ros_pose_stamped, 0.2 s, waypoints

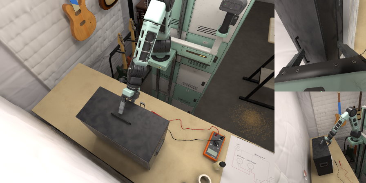R 720 -84 1323, 64 0 -76, -76 0 -64, 110. Camera 985 212 2089, -42 -33 -84, -51 86 -8
pose: {position: {x: 0.7205, y: -0.0844, z: 1.3233}, orientation: {x: -0.664, y: 0.664, z: -0.243, w: 0.243}}
gripper: {position: 0.1100}

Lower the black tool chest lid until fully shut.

pose: {position: {x: 0.7191, y: -0.0845, z: 1.3224}, orientation: {x: -0.665, y: 0.664, z: -0.243, w: 0.242}}
